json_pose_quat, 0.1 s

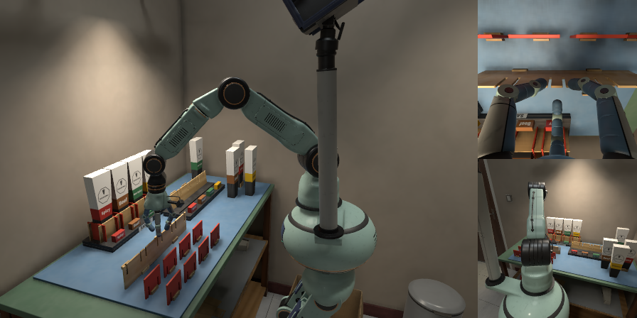R 494 240 116, 0 0 -100, 50 87 0, 40, tips 0 -28 147, 24 14 146, -24 14 147. Base. Camera -100 1114 693, 31 -91 -29, -95 -32 1
{"arm": {"position": [0.494, 0.240, 0.116], "rotation": [0.001, 0.258, 0.966, 0.001], "gripper": 0.040, "thumb": [0.000, -0.028, 0.147], "index": [0.024, 0.014, 0.146], "middle": [-0.024, 0.014, 0.147]}, "base": [0.000, 0.000, 0.000]}

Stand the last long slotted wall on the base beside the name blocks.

{"arm": {"position": [0.495, 0.240, 0.103], "gripper": 0.030, "thumb": [0.000, -0.022, 0.147], "index": [0.021, 0.011, 0.147], "middle": [-0.019, 0.011, 0.147]}}
